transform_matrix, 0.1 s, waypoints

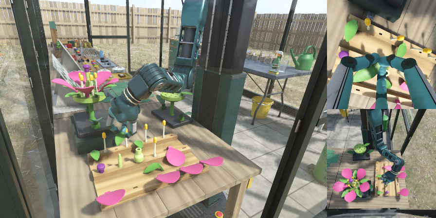R 435 71 140, -5 -36 -93, -98 21 -3, 2, tips 0 -13 152, 2 1 146, -12 7 152. Base. Camera 672 646 509, -53 -74 -41, -83 56 4
matrix: -0.204 -0.978 -0.046 0.435 -0.909 0.207 -0.363 0.071 0.364 -0.032 -0.931 0.140; gripper: 0.002; thumb: 0.000 -0.013 0.152; index: 0.002 0.001 0.146; middle: -0.012 0.007 0.152
base: 0.000 0.000 0.000

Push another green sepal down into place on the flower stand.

matrix: -0.462 -0.884 -0.070 0.372 -0.842 0.462 -0.279 0.032 0.279 -0.070 -0.958 0.145; gripper: 0.000; thumb: -0.001 0.000 0.145; index: -0.003 -0.003 0.142; middle: 0.004 -0.006 0.142
